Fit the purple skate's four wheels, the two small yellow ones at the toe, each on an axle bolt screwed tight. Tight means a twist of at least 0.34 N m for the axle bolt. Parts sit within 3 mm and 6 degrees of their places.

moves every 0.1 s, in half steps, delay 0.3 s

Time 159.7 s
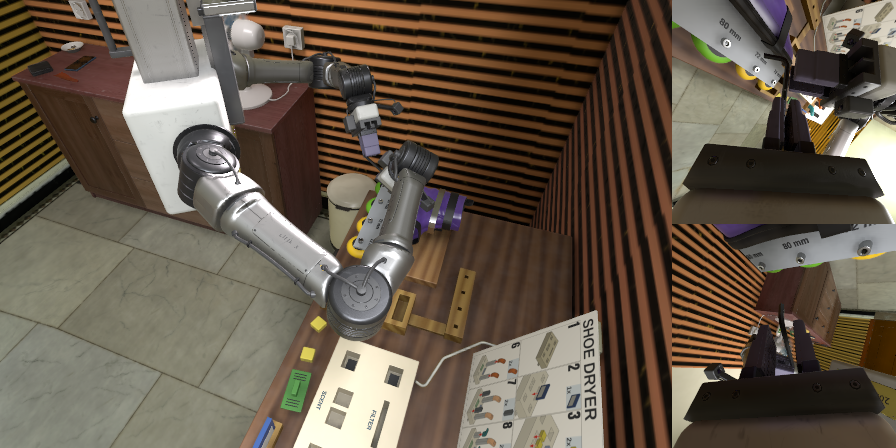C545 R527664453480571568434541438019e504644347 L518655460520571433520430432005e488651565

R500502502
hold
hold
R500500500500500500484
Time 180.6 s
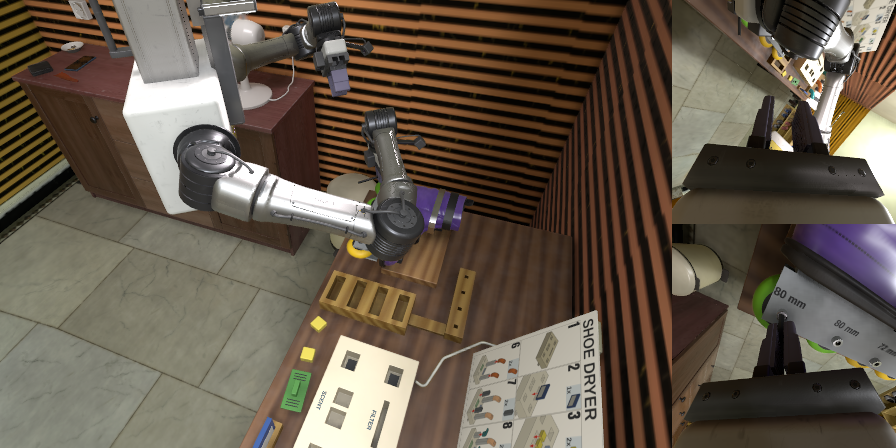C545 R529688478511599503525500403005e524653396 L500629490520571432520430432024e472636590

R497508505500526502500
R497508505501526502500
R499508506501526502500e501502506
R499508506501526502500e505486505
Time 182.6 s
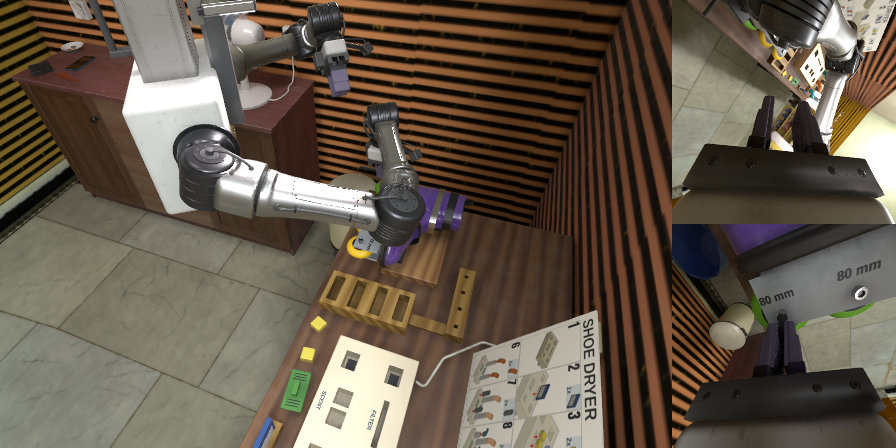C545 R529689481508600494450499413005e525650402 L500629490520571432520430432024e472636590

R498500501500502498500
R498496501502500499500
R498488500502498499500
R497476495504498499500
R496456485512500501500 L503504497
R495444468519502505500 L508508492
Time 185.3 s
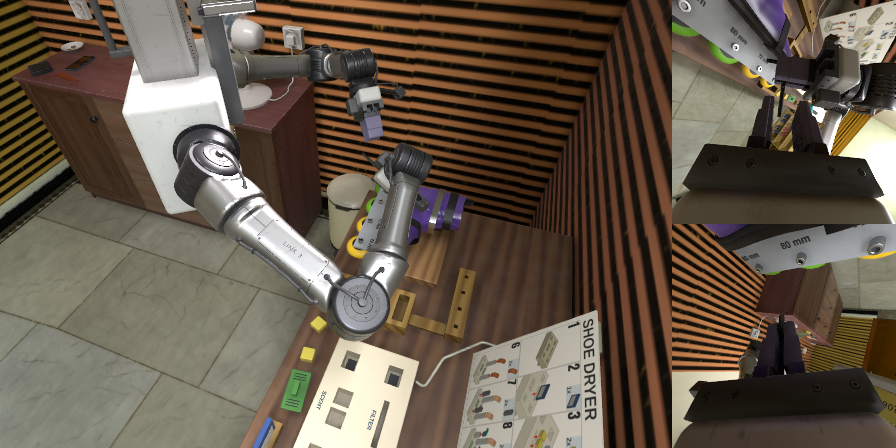C545 R525667456480571568432540438005e504657352 L519648468520571432520430432024e485647571

L499520479
L496526472
L494528472
L492522475
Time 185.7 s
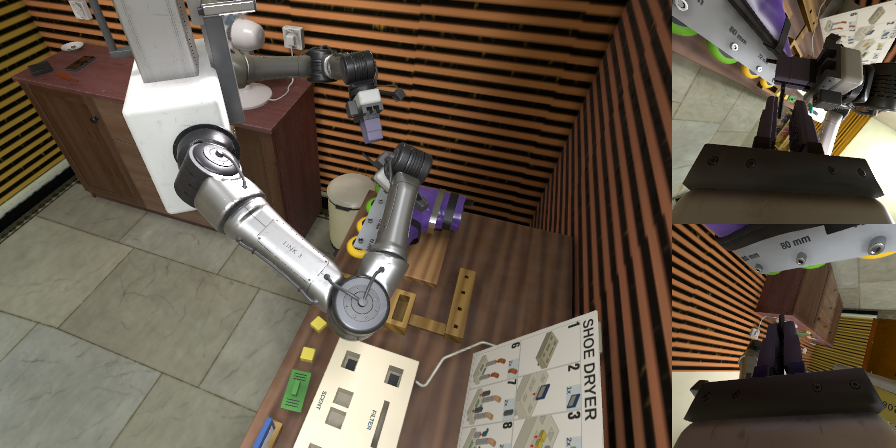C545 R525667456480571568432540438005e504657352 L519650467520571432520430432017e486648570

L492514484
L494506492
L497502497
hold
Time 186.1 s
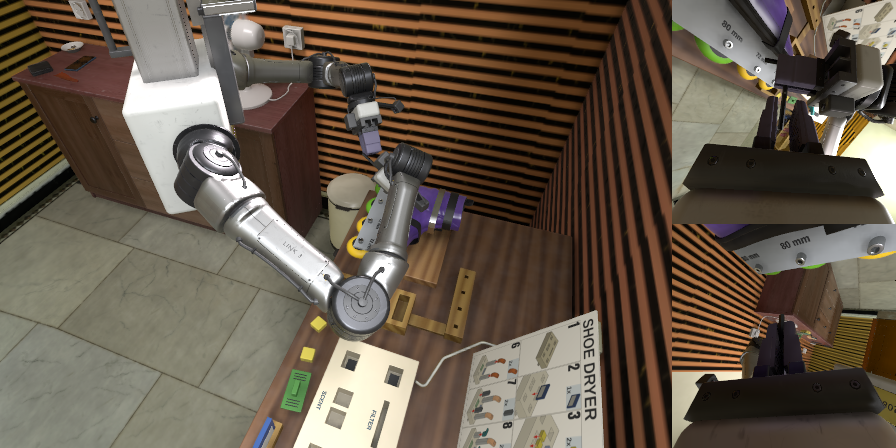C545 R525667456480571568432540438005e504657352 L518655461520571432520430432017e487651566

hold
hold
L500500500500500500483
hold
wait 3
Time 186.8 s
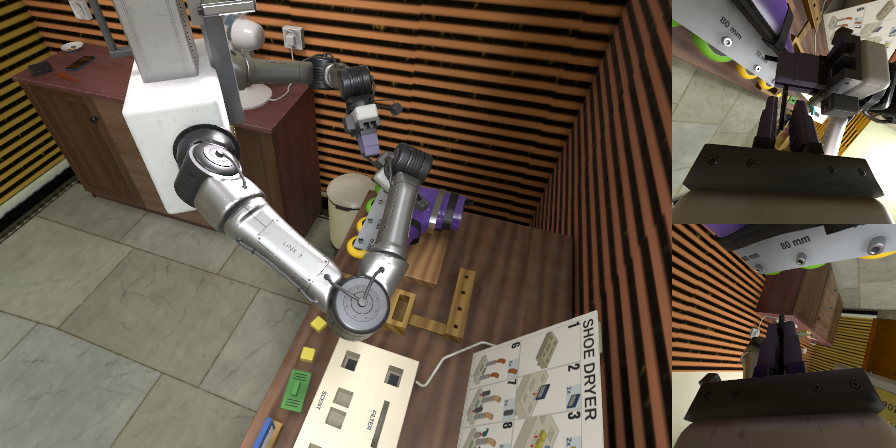C545 R525667456480571568432540438005e504657352 L517655461520571432520430432017e487652565

hold
hold
hold
R500500500500500500519
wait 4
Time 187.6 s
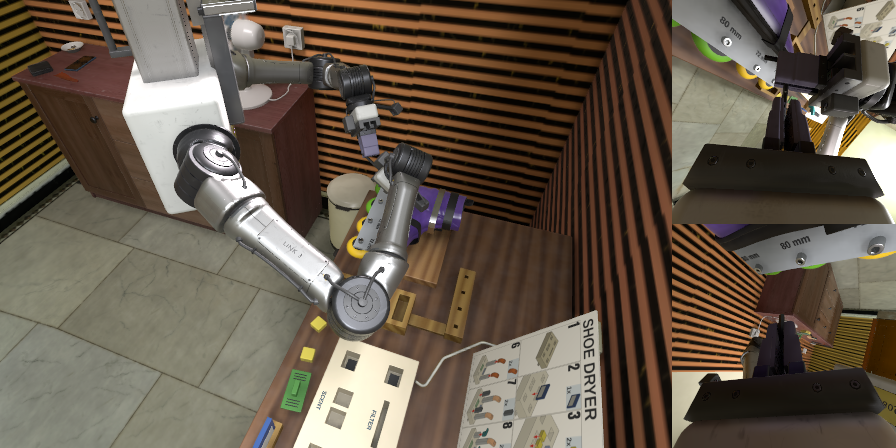C545 R525667456480571568432540438005e504657352 L517655460520571432520430432006e487652565

hold
R501496496 L499504504
R503490488 L498510510500498502500
R508476475 L492520517496492509500
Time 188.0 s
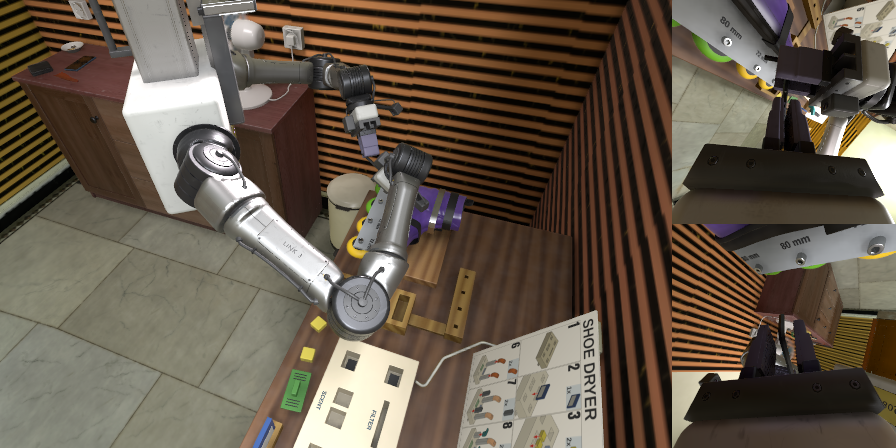C545 R525667456480571568432540438024e504657352 L517655461520571432520430432006e487652565

R512458460 L487530521493480521500
R514448450 L483536520487466536500
R515442446 L480536514483452552500
R514452452 L478530507481440561500
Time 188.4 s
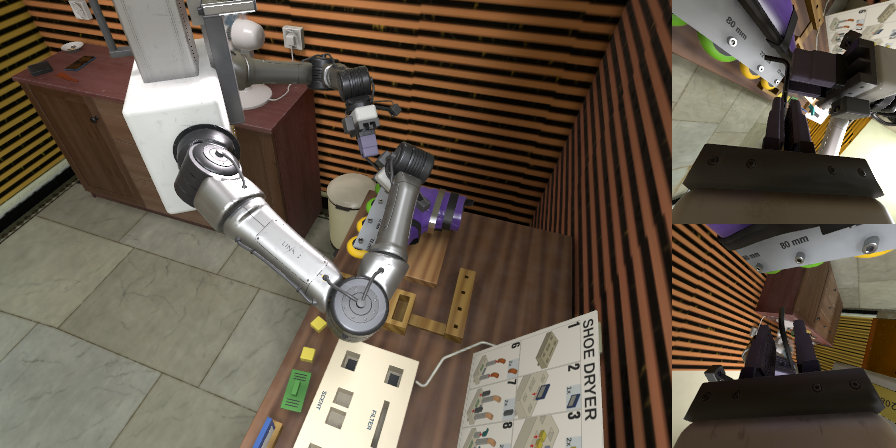C545 R526665453480571568432540438024e503655350 L517657462520571432523429433006e486653567

R510466467 L476522496479434569500
R504482483 L478518490478432573500
L478514488478432575500
L479512487480432575500
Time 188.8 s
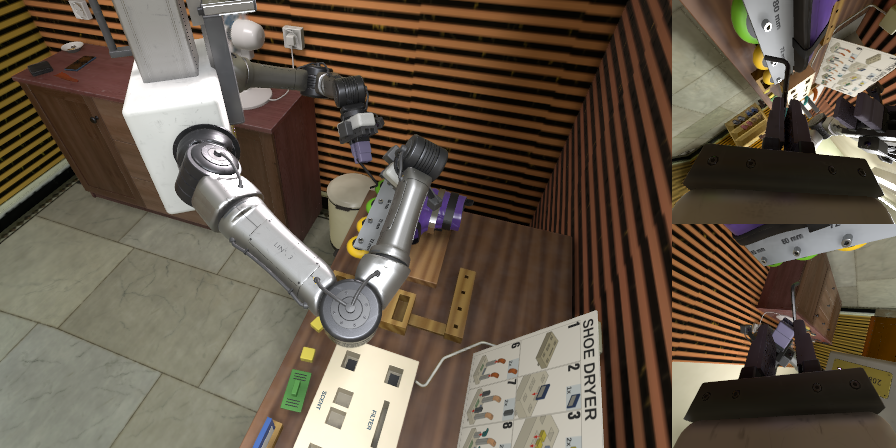C545 R529654443481571568432540438024e500649344 L513664466518570431565439455006e480662570

L479514487480432575500
R502500500 L479514487479434577500
L479512487481434578500
L481512487483434578500
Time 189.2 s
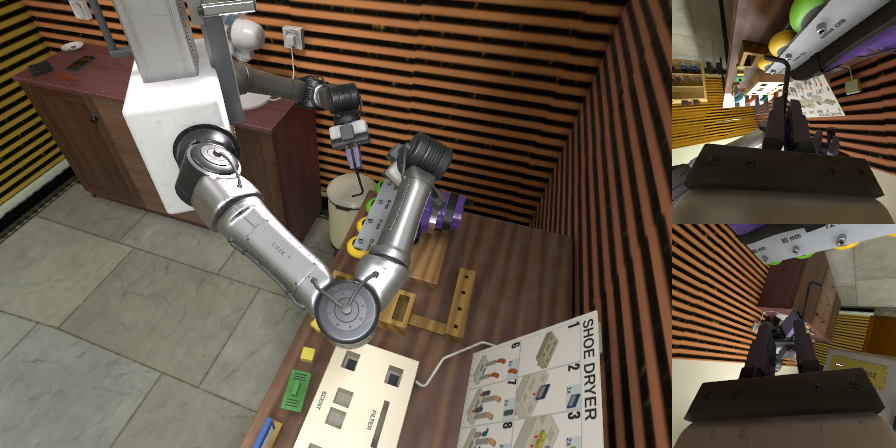C545 R529652441480571568432540438024e500647343 L508668463516568428598481504006e477671567

L479514487483434578500
L479514487481434578500
L479514487483436578500
L479514487483436580500
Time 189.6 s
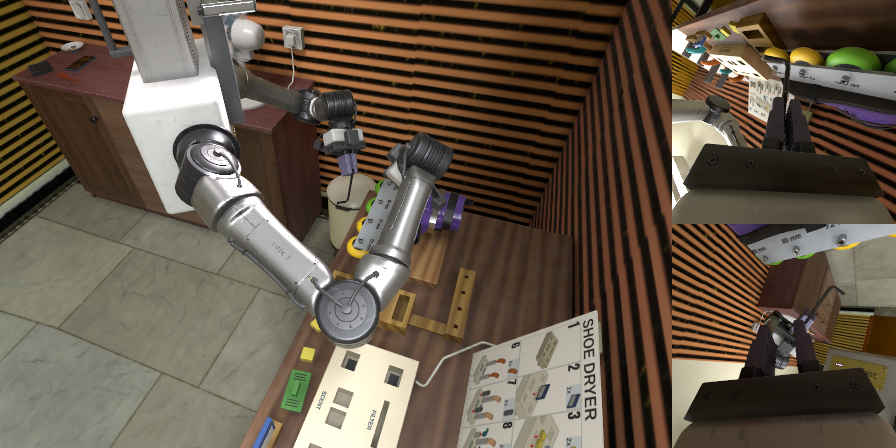C545 R530651441480571568432540438024e500647343 L503670461514566426579537548006e473681561

R500500500 L479514487484436581500
L479516487484438581500
L479518485484438581500
L481522485486438583500
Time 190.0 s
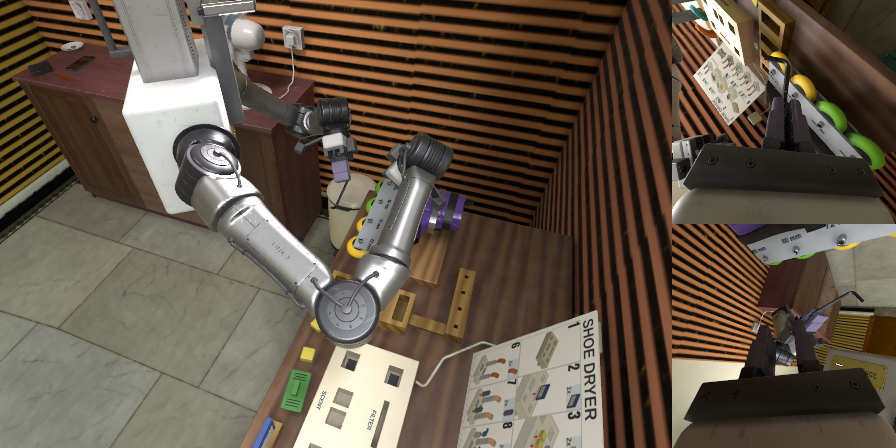C545 R530652441480571568432540438024e500647343 L499673458512564424518574565006e467691554

L481524485486438583500
L481532483488440584500
L481540483488442582500e432548442
L486554482490446576500
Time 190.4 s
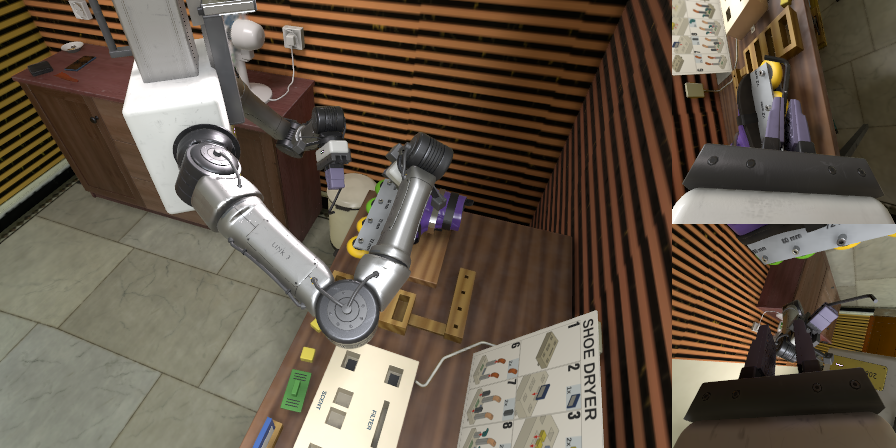C545 R530652441480571568432540438024e500647343 L495677455509562422447570548006e458701545

L490572481490454566500
L500590482494464550500
L511598482496478532500
L522594485498488516500
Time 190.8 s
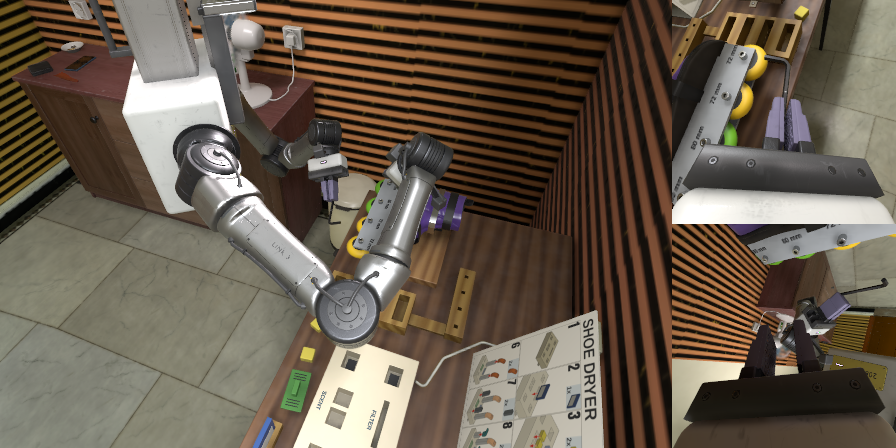C545 R530651441480571568432540438024e500647343 L491686451507559420404526511006e445711534

L534582488
L536562488
L532540487
L522524485
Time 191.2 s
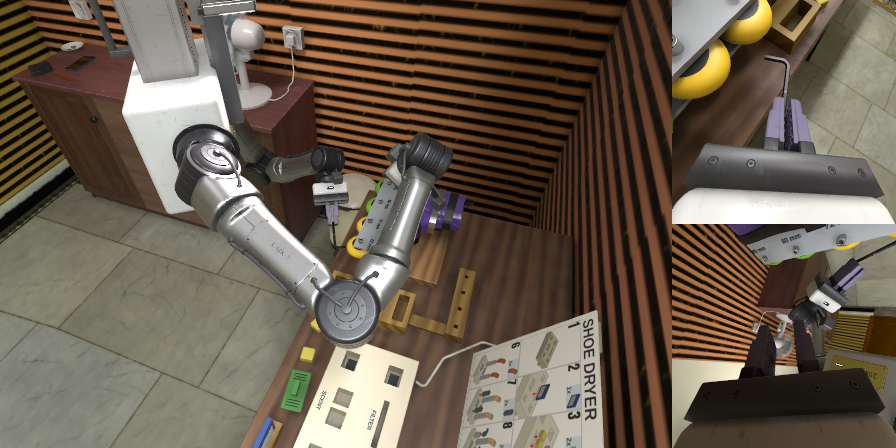C545 R530652441480571568432540438024e500647343 L493705448506558419400500492006e432716529

L512512484
L505506489
L502502492
L501502496
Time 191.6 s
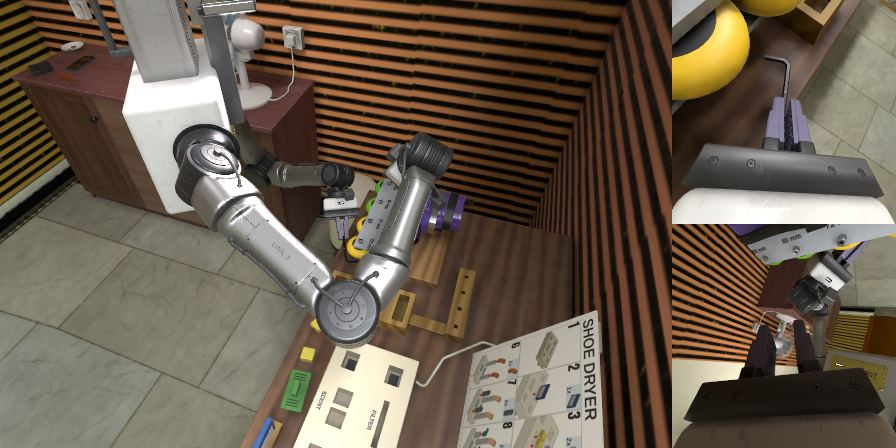C545 R530652441480571568432540438024e500647343 L499715445506558419400500492006e434715527

hold
hold
L500502498500500500519
hold
